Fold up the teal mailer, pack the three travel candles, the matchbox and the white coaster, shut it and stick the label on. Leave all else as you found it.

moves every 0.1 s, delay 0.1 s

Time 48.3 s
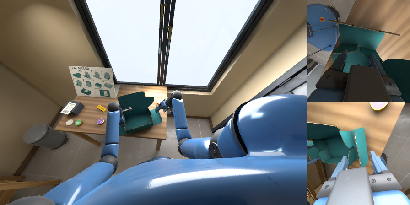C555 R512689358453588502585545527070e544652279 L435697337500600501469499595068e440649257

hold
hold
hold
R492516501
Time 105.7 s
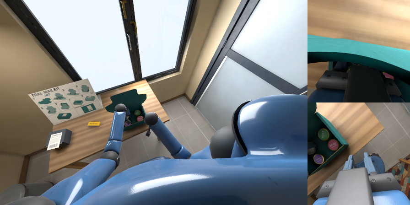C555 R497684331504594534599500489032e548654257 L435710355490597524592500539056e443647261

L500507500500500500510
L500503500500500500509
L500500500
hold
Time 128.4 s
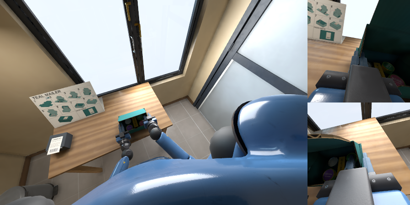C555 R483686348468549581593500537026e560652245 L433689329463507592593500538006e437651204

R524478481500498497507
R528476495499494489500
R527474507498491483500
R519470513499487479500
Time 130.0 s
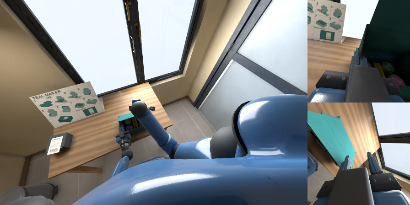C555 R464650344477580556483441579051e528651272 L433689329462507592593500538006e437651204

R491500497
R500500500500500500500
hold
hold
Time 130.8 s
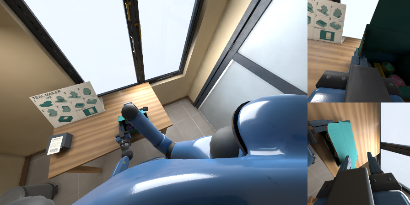C555 R459654338480583552470444577051e526651272 L433689329462507592593500538006e437651204

R505515488495500498500
R504520489494500498500
R503525492493500497500
R502527497493500497500
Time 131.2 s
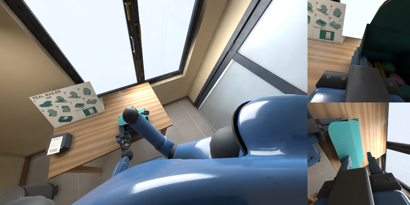C555 R460660333482586547469450581050e528652270 L434690328463507593593500537006e437651204

R500526503494500498500
R498525506495500498488
R497522508495500498500
R496519510496500498473
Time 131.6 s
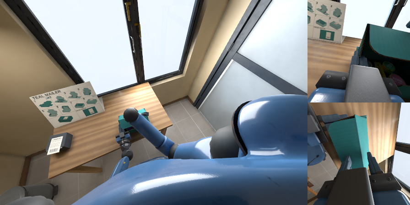C555 R460670334485591539468458585051e528652271 L433690328463507592593501537006e437651204

R496514512
R497513511501500500500
R497514510502500501500
R498511510503500501500 L500498501500500500520
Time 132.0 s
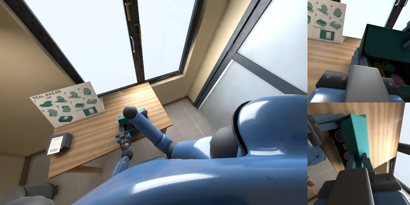C555 R458674339486591538467459585026e526651273 L433690329462507592593500538006e437651205

R499508507502500501500
hold
hold
hold
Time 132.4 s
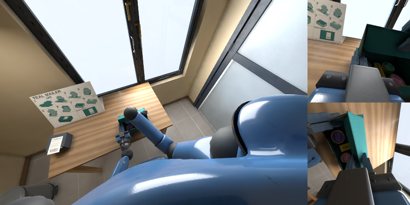C555 R457676341484590541468456584025e527651273 L433689329462507592593500538006e437651205

hold
L501501498
L504500489
R500504501501500500500 L507498480
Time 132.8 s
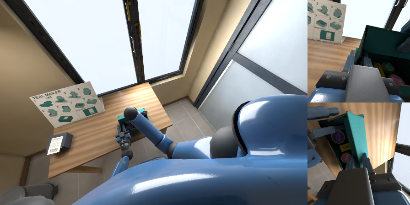C555 R457676341484590541468456584025e527651273 L433689329462507592593500538026e437651205

R501506499503500501500 L503496473
R502509497505501502500 L494496471499499499500
R503512495508501503500 L473501478495489496500
R504515493510500503504 L453508486490479493500
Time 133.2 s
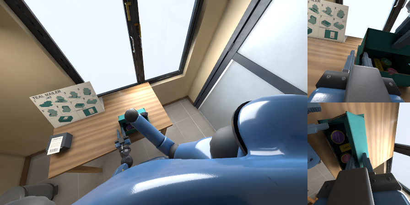C555 R458678340483588545469452582025e530652270 L434688317462508592592500538026e432648196

R504517493509500503500 L445511490487476491500
R504518493508500503509 L444511490487475491500
R503517495505500502500 L444511488487474491500
R502515495500500500504 L445511486486474490500
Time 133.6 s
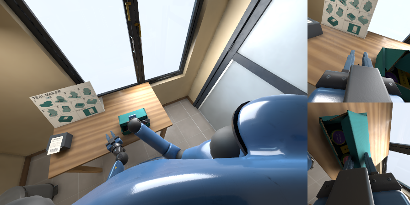C555 R459684336479579557472439574036e539654263 L411692312436528571574499567026e438648195

R504511492492500497500 L448509484486474488500
R505506488486500495507 L452507482487475486500
R504502489483500494500 L456507478487476479500
R503501490482500493507 L461505474488477472500
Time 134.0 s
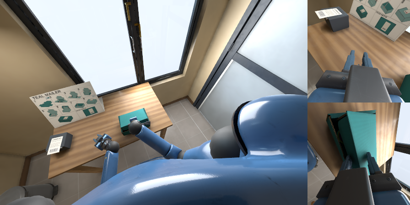C555 R461688332481585549470447579049e540654263 L389696304423553535544505590026e446652205

R503501491483500493500 L466501473489478469500
R503501492483500493500 L469498474490479468500
R503502493485500494500 L470493479496483467500
R502504494487500495500 L470487485505487466500
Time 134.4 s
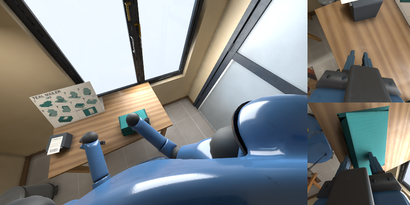C555 R462688328490596525465473590056e531652269 L373697292449586501515508599026e444654224

R502509495491500496500 L471482489513491466500
R502512496496500498500 L470479492518493468500
R502513497 L468482492521494473500
R501513497 L465487490524496479500
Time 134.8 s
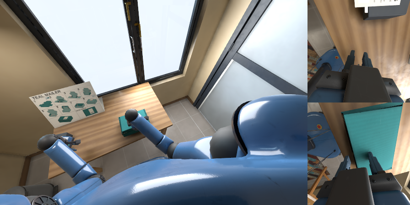C555 R463692326495599512464487593056e528651272 L360690287497599513499487599026e427652237

R501512498 L462494487526498489500
R500510499 L458501485527498496500
R500507500 L457505483528498499500
L457506482528498500500
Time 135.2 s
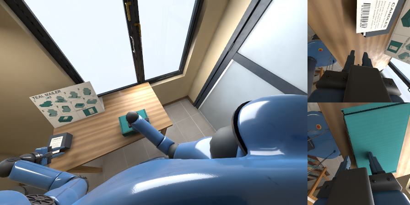C555 R464697325496599512464487593056e529652271 L343688282516585550489451587026e411648234

R500498500 L462506483524497500500
R500493500 L468504486520498500500
R500488501 L473503488517498501500
R499479504 L484502492510498500500
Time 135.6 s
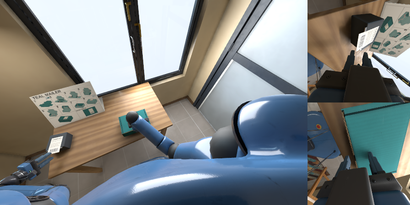C555 R464696325496599512464487593056e530652271 L326690274515560579487422562026e396641227

R497472508 L496501497503499500500
R498480507
R500493502
hold
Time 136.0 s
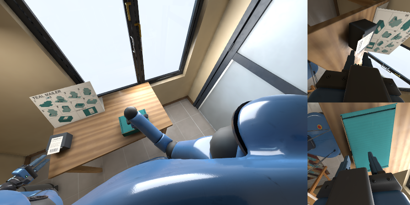C555 R463687328496599512464487593056e526651274 L322690272514552584486417554026e391638225

hold
R497497509502493503486 L500507510500501500500
R495494518505486505472 L500512519500501500494
R495494521507484506500 L500512519
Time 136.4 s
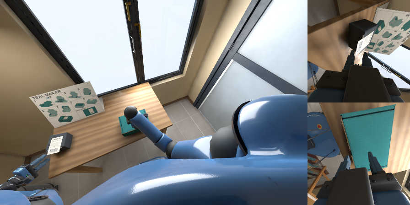C555 R462686329493599513461486591056e526651275 L322692274514552584486417554026e390637226

R495494521507483506460 L501510516
R495493520506483506460 L502506511500500500500
R494492519506484506464 L502503506500500500476
R494493519507484506500 L500501503
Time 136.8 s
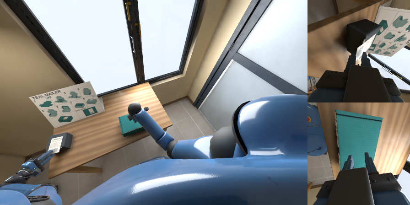C555 R460683338480596519441473576029e528651275 L322696281515552584487417554020e388636228

R495493519507483507484 L500500501
R494493519506483506500 L500503500
R492494520506484506500 L501502500
R492494519507484506500 L501499500
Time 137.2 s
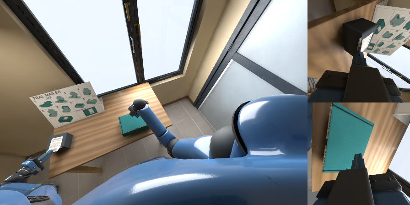C555 R457680347466591521427460555000e527650278 L321694282514551585488416552001e387636229

R494493517506485505500 L501494500
R497494510504491504500 L501485500
L500477500
L501471500
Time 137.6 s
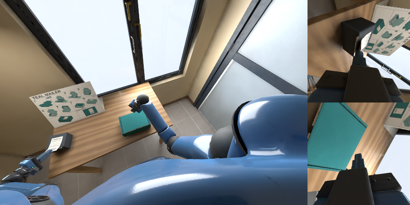C555 R455677354454587520421450536000e529650281 L322690282514552584487417554000e391638229

R500500500500500500500 L504468499
L520475497
L538484497
L546490505
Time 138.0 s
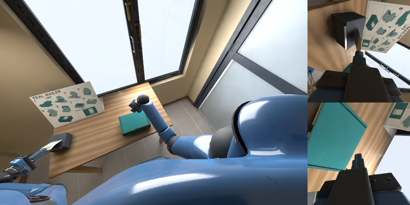C555 R455677354454586521421450535000e529650281 L326678282514553584487417555000e398642229

L546494514
L544498522501500500500
L542499527501499500500
L542500528
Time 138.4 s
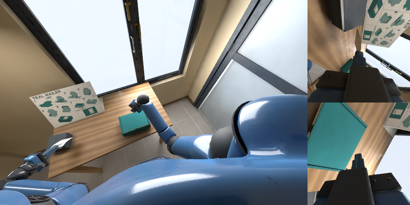C555 R455677354454586521421450535000e528650281 L346675287513553584487417554000e417650229

L541500527500499499500
L541499527
L542499528501499500500
L542499527
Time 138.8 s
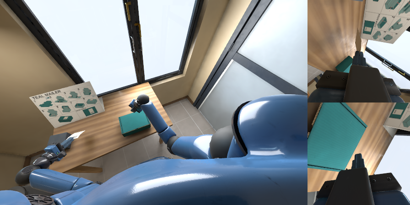C555 R455677354454586521421450535000e529650281 L364675300512553584485417554000e434654229

L541499527500499500500
L541499526
L542500525501499500500
L543500523501499500500
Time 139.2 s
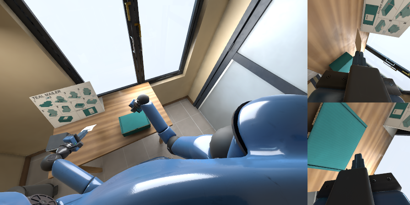C555 R455677354454586521421450535000e529650281 L383675312511553584484417554000e446654224

L544499522501499500500
L544499521
L545500519500499500500
L545501517500498499500
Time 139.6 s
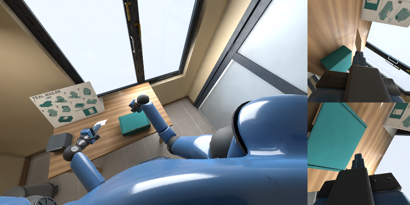C555 R455677354454586521421450535000e529650281 L403674322509552585484417553000e453653216

L546501516
L547501515500499500500
L547501514
L548501512500499500500
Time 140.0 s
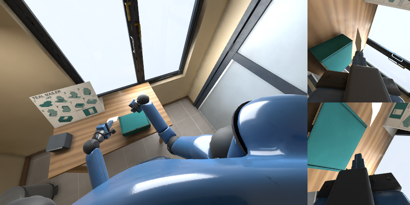C555 R455677354454586521421450535000e529650281 L424675329507553585482417553000e452651207

L548502512
L548501512501499500500
L548501512
L549501512500499499500
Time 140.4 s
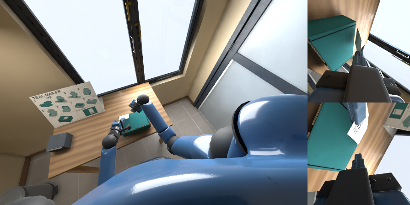C555 R455677354454586521421450535000e529650281 L445675335505552585482417552000e443652205

L545501511500498499500
L528500506
hold
L500500500
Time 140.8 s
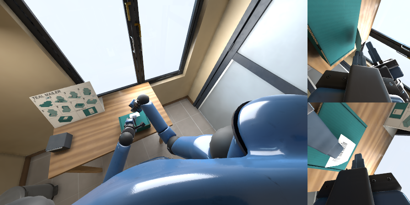C555 R455677354454586521421450535000e529650281 L463676339504552585480417552000e439653212

hold
hold
hold
R501509500 L500506500
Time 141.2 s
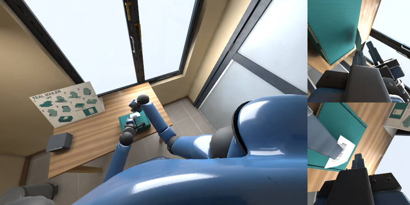C555 R455677354454586521421450535000e529650281 L463676339504552585480417552000e439653212

R501519499 L501512498
R501520499 L503517493
R500517500 L505520487
R500517500 L505522486
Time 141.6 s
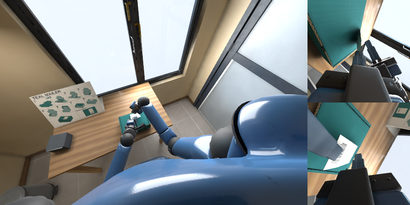C555 R455684354454586521421450535000e530650280 L464681338504552585480417552000e438653211

R500516499 L504521489
R500515499 L503517493
R500514500 L502512496
R500511500 L501506498
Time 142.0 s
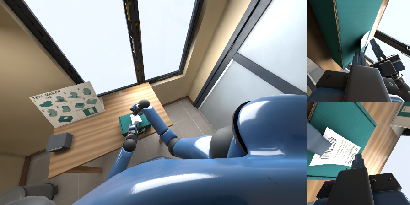C555 R455691354454586521421450535000e531651279 L465690333504552585480417552000e436652208

R500507500
R500505500
R500504500 L500499499500500500513
hold
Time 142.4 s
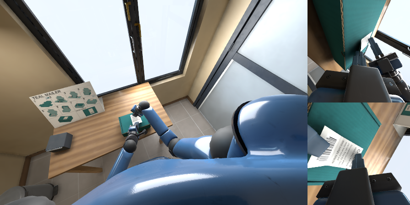C555 R455695354454586521421450535000e531651278 L466691332504552585480417552000e436652208

hold
hold
L501500500
L502499496
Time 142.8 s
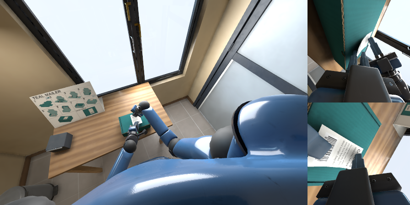C555 R455695354454586521421449535000e531651279 L466691332504552585480417552013e436652208

L504498490
L506498484
L506500481
L503505479
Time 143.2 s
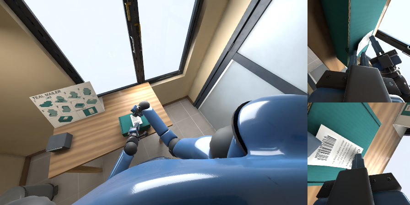C555 R455695354454586521421449535000e531651279 L467691328504552585480417552013e433651205

L499512479
L497523484
L498530490
L498521497
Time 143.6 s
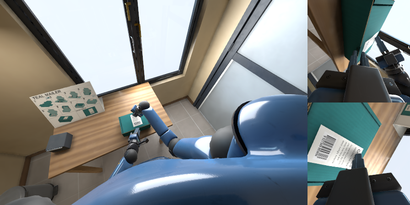C555 R455695354454586521421449535000e531651279 L468696319504552585480417552013e429649200

R501503499 L497507503
R502503495 L498501504
R504503490
R507504484
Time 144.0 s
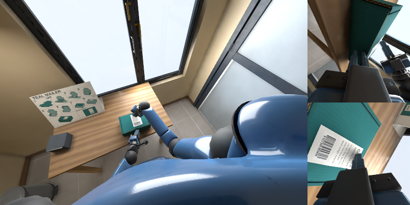C555 R455695354454586521421449535000e531651278 L467702319504552585480417552013e430649200

R508504480
R508504479
R509504479
R509504478
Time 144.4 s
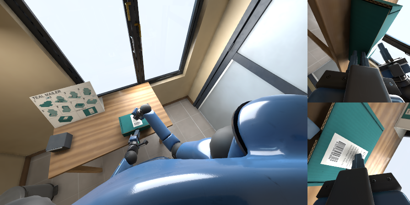C555 R458695347453586522422449535000e535652272 L467702319504552585480417552013e430649200

R508504478
R508504479
R508504480
R508503481
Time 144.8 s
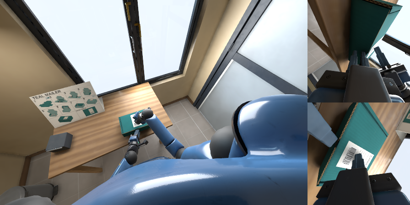C555 R461695339454586522421449535000e540654265 L467702319504552585480417552013e430649200

R507503483
R505503488
R503503493
R502503496
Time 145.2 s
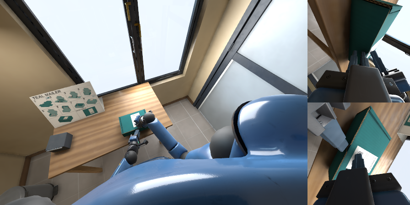C555 R464695333454586522421449535000e544654261 L467702319504552585480417552013e430649200

hold
hold
R506486498499500499510 L495489490500500500503
R513470499499500499519 L488477481500500500514
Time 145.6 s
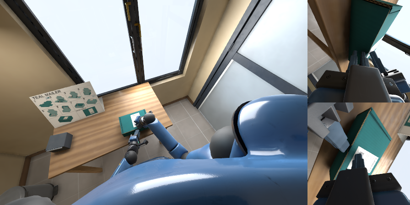C555 R464695332454586521421449535000e545654260 L466701318504552585480417552013e430649200

R526467503 L482468486
R539472505499500500534 L477463496500500500518
R545475506 L475460502
R546476508500500500521 L475460504500500500512
